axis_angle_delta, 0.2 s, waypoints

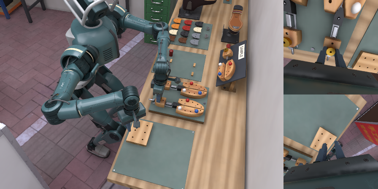R 392 -396 131, 0 0 -100, -67 -74 0, 26. L 440 -131 59, 0 0 -100, 6 -100 0, 27. Base. Camera 651 -991 1058, -23 63 -74, 94 33 -1

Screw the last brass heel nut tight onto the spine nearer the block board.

right position: 0.0 0.0 0.0
left position: 0.0 0.1 -0.1; rotation: 0.00 0.00 -1.00 26.8; gripper: 1.7
base: 0.0 0.0 0.0
